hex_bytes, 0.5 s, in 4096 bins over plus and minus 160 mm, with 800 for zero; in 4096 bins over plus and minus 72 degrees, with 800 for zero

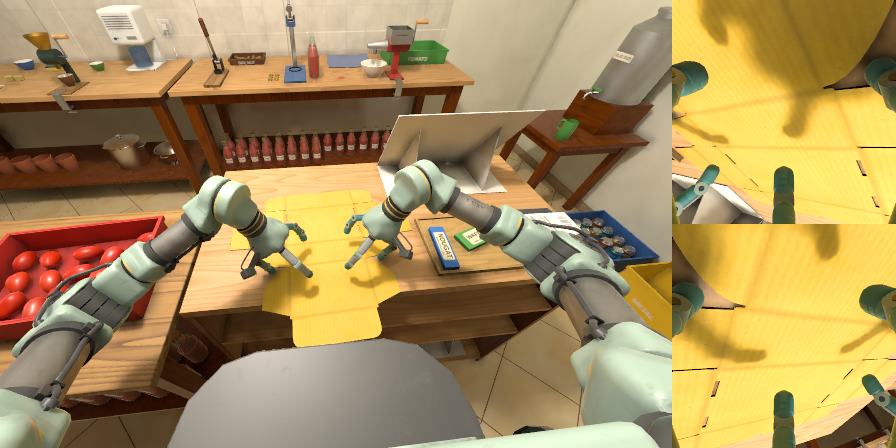R 61 524 398, -43 91 0, -90 -43 0, 113, tips 0 -66 147, 55 32 147, -55 32 147. L -105 524 367, 41 91 9, -89 42 -18, 113, tips 0 67 147, 55 -32 147, -55 -32 147. Base. Camera 1416, 0 73 68, 100 0 0

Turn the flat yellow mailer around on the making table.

7C9A3191D8047F28193948008237F680080080080080080086EA047027FC80780937F8007E57F7800800800800800800800800800
